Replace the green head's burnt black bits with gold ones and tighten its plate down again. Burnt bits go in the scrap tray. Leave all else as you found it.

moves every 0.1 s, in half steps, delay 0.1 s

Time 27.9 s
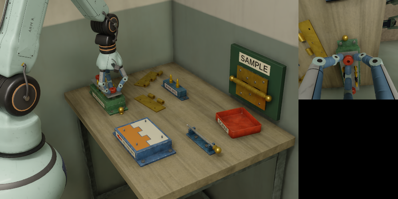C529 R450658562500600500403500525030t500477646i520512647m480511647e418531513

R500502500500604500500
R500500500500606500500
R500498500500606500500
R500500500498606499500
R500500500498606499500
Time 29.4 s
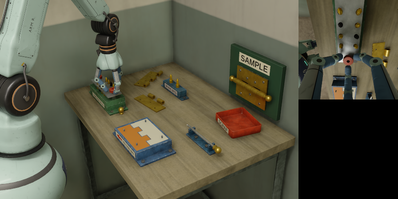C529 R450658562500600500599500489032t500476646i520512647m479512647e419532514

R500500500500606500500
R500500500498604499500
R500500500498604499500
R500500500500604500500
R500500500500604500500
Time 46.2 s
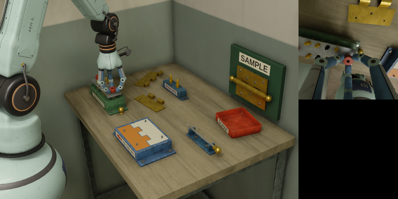C529 R450657562500600500531500405023t500480647i517510647m483510647e418531513

R500500500500394500500
R500500500500394500500
R500498500502394501500t500511495i486491492
R500498500502392501500
R500498500500394500500
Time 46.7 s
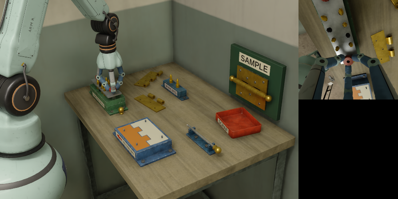C529 R450657562500600500597500477021t500482646i516510647m484509646e418531513

R500498500500394500500
R500498500502392501500
R500498500502392501500
R500498500500392500500
R500498500500392500500
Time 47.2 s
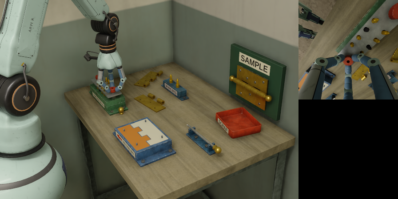C529 R450657562500600500571500571021t500482646i516510647m484509646e418531513

R500498500502392501500
R500498500502394501500
R500498500500392500500
R498500499501392498500
R498500499502392501500
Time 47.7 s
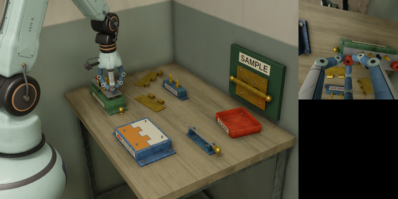C529 R450657562500600500477500597021t500482646i516509647m484509646e418531513

R500500500500392500500
R500500500500392500500
R500498500502394501500
R500498500502394501500
R500498500501392498500
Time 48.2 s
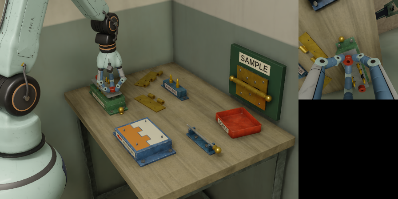C529 R450657562500600500405500531021t500482646i516509646m484509646e418531513

R500496500501394498500
R500496500500394500500
R500498500500398500500
R500498500502438501500
R500498500502480501500
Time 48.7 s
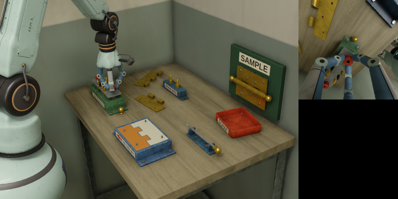C529 R450657562500600500423500436021t500482646i516509646m484509646e418531513

Rt500509496i488492494m510493495
Rt500508497i490493495m508495496
R500498500
R500484500
R501470498500504500500
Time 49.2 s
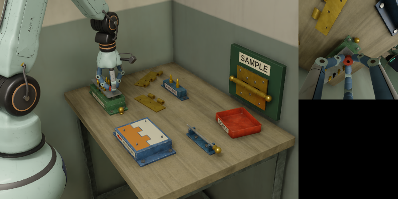C529 R450656562500600500429500430022t500481647i516509647m484509646e418531513

R511458492498524499500
R525458485498548499500
R538474476500570500500
R545492471500586500500t500510495i488492494m510494495
R547500467499592502500t500511495i487491493m512493494
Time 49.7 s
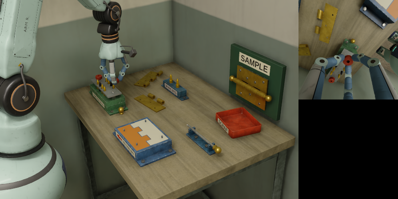C529 R455647559500600500409501457022t500481647i516509647m484509646e415528507

R547500467499594502500t500512495i486491493
R549500468498596499500
R549500468498594499500
R549500468498594499500
R548500470498594499500
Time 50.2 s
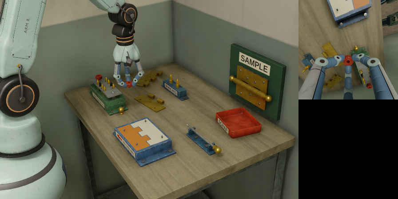C529 R468647550500600500410500544021t500482646i516509647m484509646e419529505

R546500469498594499500
R547500467498594499500
R549500468500594500500
R547500467500594500500
R546500469498594499500
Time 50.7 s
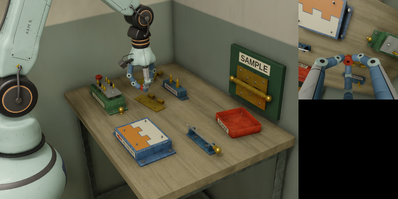C529 R482647541500600500479500598021t500482647i516509647m484509646e425531505

R549500468498596499500
R549500468500594500500
R547500467500592500500
R547502467498594499500
R546506469498594499500
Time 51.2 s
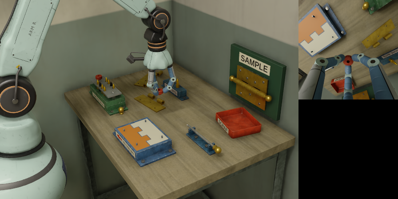C529 R495647532500600500564500577021t500482647i516509647m484509646e431534503

R544522472500588500500
R536542475500572500500
R520560485498544499500
R507570495
R500576500
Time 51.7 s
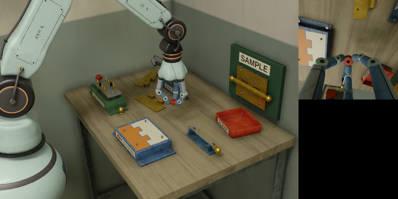C529 R505656526500600500599500517021t500482647i516509647m484509646e441540504

R498572499
R498562499
R500544500
R500524500t500510496i488492494m510494495
Rt500508496i490493495m509494496
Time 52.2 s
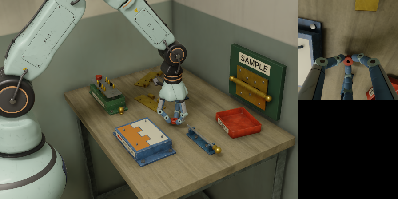C529 R505674525500600500599500516021t500482647i516509647m484509646e450548507

Rm508495496
hold
hold
R500502500
R500506500
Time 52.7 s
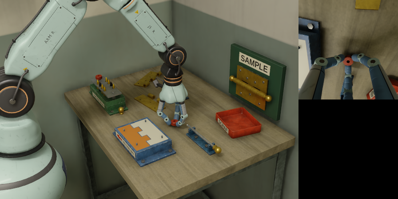C529 R505674525500600500599500516021t500481646i516509647m484509646e450548507

R500506500
R500506500
R500506500
R500500500
Rt500509496i489492494m510494495
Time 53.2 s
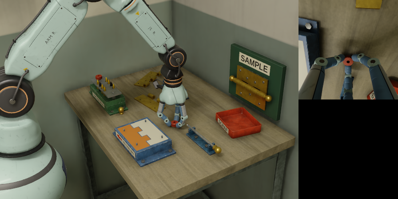C529 R505676525500600500599500516021t500481646i516509647m484509646e451549507

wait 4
Rt500508497i490493495m509495496
Rt500504498i495497498m504498498
Rt500499500i501500500m499500500
Rt500497500i502501500m498501500
Rt500496500i504502500m496502500
Rt500493500i507504500m494504500
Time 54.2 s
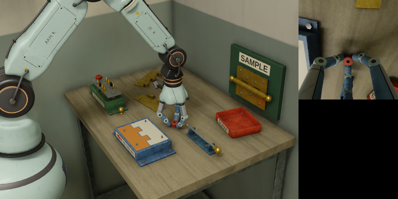C529 R505676525500600500599500516026t500479646i518510647m482510646e451549507

Rt500495500m495503500
Ri504502500
hold
R500494500
R500484500
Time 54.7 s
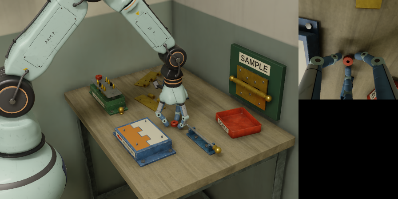C529 R505676525500600500599500516038t500473646i524514647m477513646e451549507

R500464500
R500440500
R499424502502502501500
R499414502
R484420515500508500500
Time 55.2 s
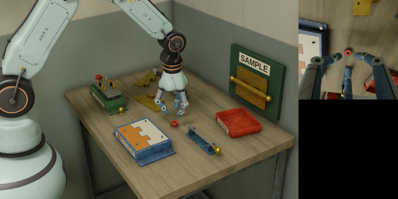C529 R505661526500600501599500515038t500473646i524514647m476513646e445542505

R463436536499520502500
R443462555499530502500
R432486567499538502500
R426498571500542500500
R424500570500542500500
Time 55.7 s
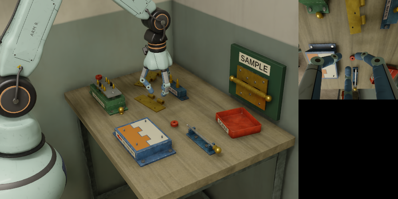C529 R492649538500600500599500490038t500473646i524514647m476513646e432535505

R426500571499542502500
R426500571499542502500
R423500572502542501500
R424500570502542501500
R427500569499542502500
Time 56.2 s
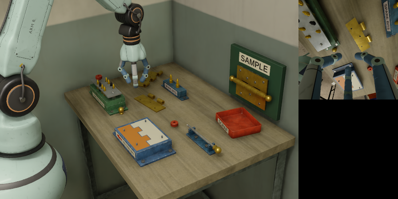C529 R471649558501600500588499452038t500473646i524514647m476513646e424532510

R426500571499544502500
R425500573502544501500
R426500571502542501500
R425500568502542501500
R426502571500542500500
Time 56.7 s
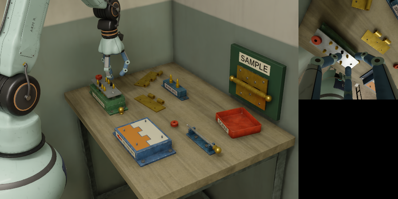C529 R450649577501600499562499421038t500473646i524514647m476513646e418533517

R429502570500540500500
R431502565502538501500
R449512546502528501500
R473524525501516503500
R490522511
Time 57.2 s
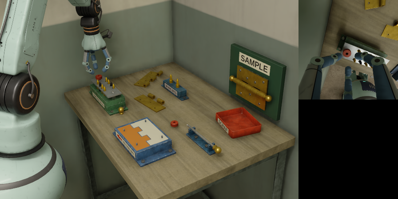C529 R433651593501600500534499406038t500473646i524514647m476513646e413536527

R499510502500502500500
hold
hold
hold
R506512501t500502500i497498499m501500500
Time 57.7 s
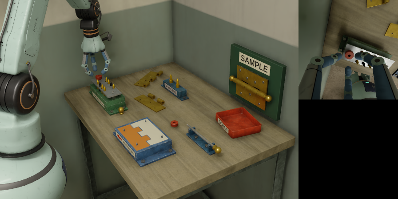C529 R432653594500600500532499405038t500473646i524514647m476513646e414537529

R509524500i496498499m502499500
R506528501t500506498i492495497m507496498
R502526501t500501500i498499500m501499500
R500514500t500505498i495497498m505497498
Rt500500501i500500501m500500501
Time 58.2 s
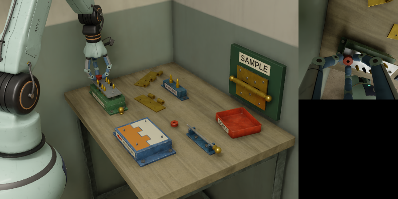C529 R434659594500600500532499405029t500477646i518511645m480511645e415540532

Rt500498501i503502501m499501501
hold
Rt500504501i497499501m503499501
Rt500504500i497498500
Rt500505500i496498500m504498500
Rt500501500i496497500m504497500
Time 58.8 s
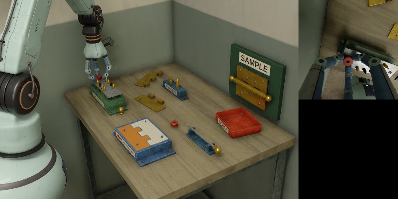C529 R434659594500600500532500405025t500479647i518510647m483511647e415540532

Ri500499500m504497500
Rt500507497i493496496m507496496
R500502500t500518492i480489488m519489488
Rt500522489i476486484m523487484
Rt500520489
hold
Rt500519490
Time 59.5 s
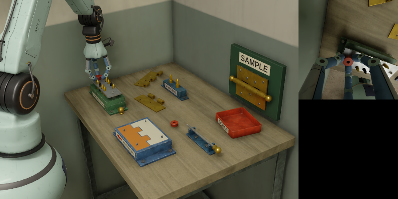C529 R433659594500600500532500405020t500481646i516509646m485509646e415540532

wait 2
R500500500500484500500
R500500500500468500500
R500500500500460500500
R500500500502456501500
R500500500502450501500
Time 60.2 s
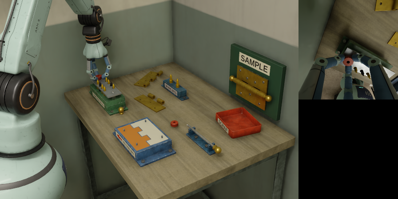C529 R433659594500600500550499413020t500482646i516509646m485509646e415540532

R500500500500448500500
R500500500500446500500
R500500500500444500500
R500500500500446500500
R500500500500450500500
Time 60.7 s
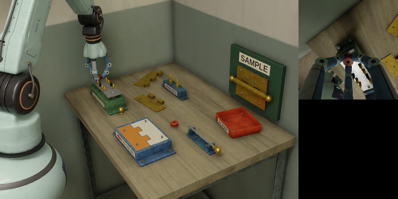C529 R434659594500600500586500448020t500482646i516509646m485509646e415540532

R500500500500468500500
hold
hold
R500500500500506500500t500514493i483489490m517489490
R500500500500518500500t500505498i494496497m506496497
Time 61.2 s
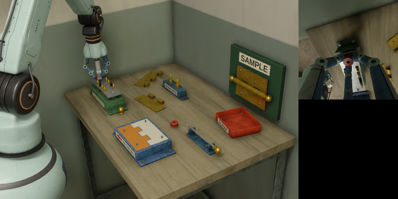C529 R434659594501600500596499471020t500482646i516509646m485509646e415540532

R500498500500552500500t500499500i501501500m499500500
R497496501500584500500t500497500i502502500m497501500
R497496501500598500500t500495500i504503500m496502500
R497494501500600500500t500493500i506503500m493504500
R497494501500602500500t500495500i505503500m494503500
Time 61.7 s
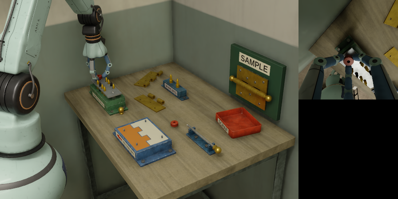C529 R433659594500600500565500424027t500478646i519511646m482511646e415539532

R499496502498594499500i503501500
R500498500498558499500
R500500500500518500500
hold
R500500500500500500500
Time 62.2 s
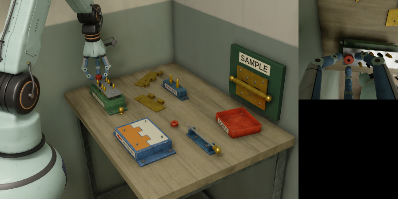C529 R433658594500600500506500400038t500473646i524513646m477514646e415539531

hold
hold
R503504499t500505500i496498500m503498500
R504506500
R503504499t500505500i496498500m503498500
R501502498500496500500t500505500i496498500m504498500
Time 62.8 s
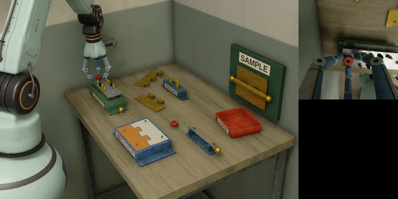C529 R434659594500600500506500400031t500477646i521512646m479513646e415539532

R500500500500476500500t500504500i496498500m504498500
R500500500500454500500t500499500i496498500m504498500
R500500500500428500500t500499500i496498500m504497500
R498500499502406501500t500503499i498499499m502499499
R500500500502398501500t500508497i493495496m507496496
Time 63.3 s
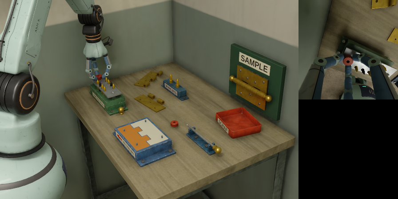C529 R434659594500600500547500412025t500479647i517511647m483510647e415540532

R500500500500396500500t500512495i488492493m511494493
R500500500500396500500t500512495i487491492m512493493
R500500500502396501500i487492493m512494494
R500498500502396501500t500510496
R500498500500396500500i488491494
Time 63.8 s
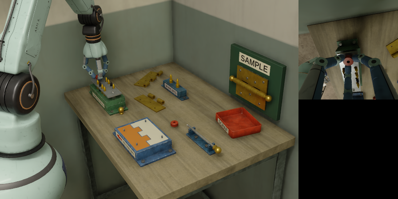C529 R434659594500600501600500491021t500482646i516511646m484509645e415539532

R500500500500396500500
R500500500500398500500
R500498500500396500500
R500498500500396500500
R500500500500398500500
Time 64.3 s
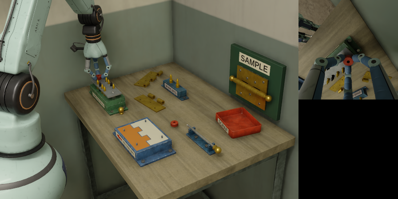C529 R434659594500600500562500578021t500481646i516511646m484509645e415539532

R500500500502394501500
R500498500502396501500
R500498500500398500500
R500500500500396500500
R500500500500396500500i488491493m512495494
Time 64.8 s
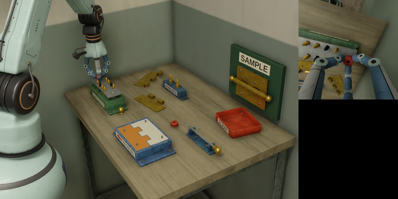C529 R434659594500600500469500595021t500481646i516511646m484509645e415539532

R500498500500396500500
R498498499500396500500
R498500499502394501500
R500498500502396501500
R500498500500396500500
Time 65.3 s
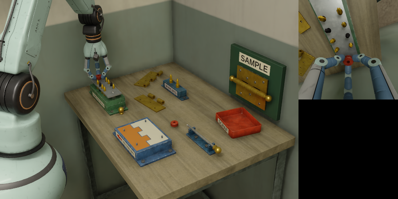C529 R434659594500600500403500525021t500481646i515511646m484509645e415539532

R500498500500396500500
R500496500502396501500
R500496500502398501500
R500494500502396501500
R500494500500404500500
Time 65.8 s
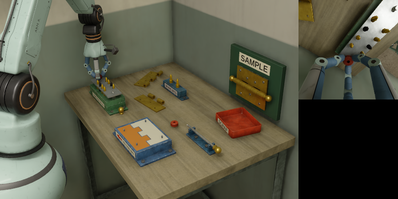C529 R434658594500600500426500433021t500481646i516511646m484509645e415539532

R500494500500442500500t500511495m512496495
R500494500500480500500
hold
hold
R500500500500500500500
hold
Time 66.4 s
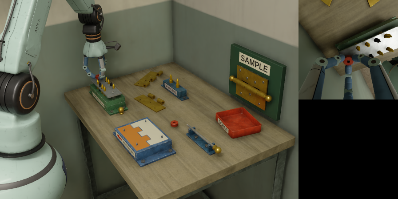C529 R434658594500600499454499411022t500482646i516511646m484510646e415539532

hold
hold
R499496497500504500500t500506497i492495496m508497496
R499494497500510500500t500501500i499499500m501499500
R501496498500524500500t500498500i501501500m498501500
R500498500500544500500t500497500i503502500m497502500
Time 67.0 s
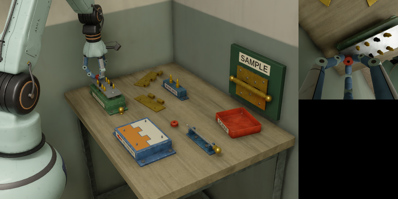C529 R434658594500600499451499413023t500481646i516511647m483510646e415539532

R500498500500570500500
R500500500500594500500
R500502500498604499500t500499500
R498502499498606499500t500498500i501500500m499500500
R498502499500604500500i501500500
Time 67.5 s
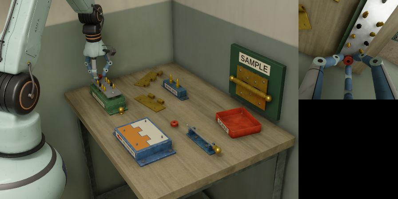C529 R434658594500600500406500466029t500478646i519513647m481512646e415539532

R500502500500606500500
R500502500498608499500i501500500m499500500
R500502500498606499500
R500500500500606500500
R500500500500606500500
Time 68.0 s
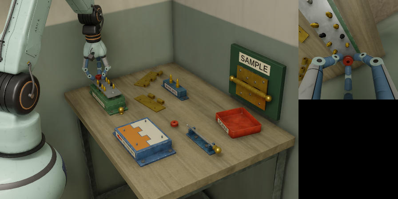C529 R433658594500600500421500561032t500476647i520513647m479512646e415539532

R500500500500606500500
R500500500500604500500
R500500500500606500500
R500500500497606501500
R500500500497606501500
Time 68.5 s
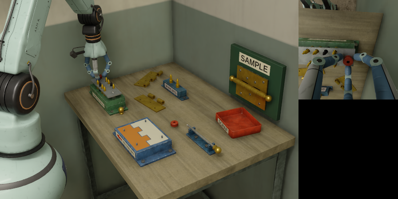C529 R433658594500600501509499600032t500476647i521513647m479512646e415539531

R500500500500606500500
R500500500500604500500
R500500500500604500500
R500500500498606499500
R500500500498606499500
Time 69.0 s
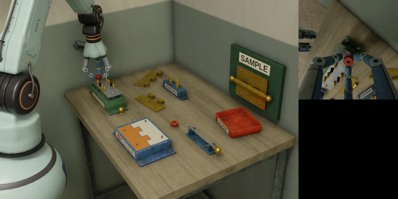C529 R433659594500600500589500546032t500476647i521513647m479512646e415539532

R500500500500606500500
R500500500500606500500
R500500500498604499500
R500500500498606499500
R500500500500608500500
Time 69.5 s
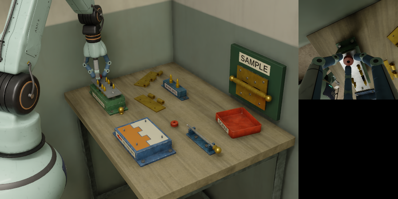C529 R433658594500600500587500450032t500476647i521513647m479512646e415540532

R500500500500606500500
R500500500498604499500
R500500500498598499500
R500500500500560500500
R500500500500522500500
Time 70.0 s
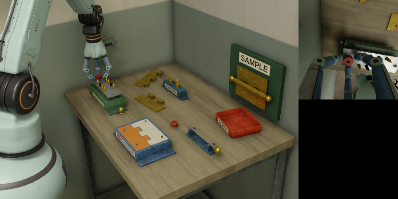C529 R433659594500600500506500400032t500476647i521513647m479512646e415540532

hold
hold
hold
R500500500500488500500t500505500i496497500m503498500
R500500500500470500500m504498500
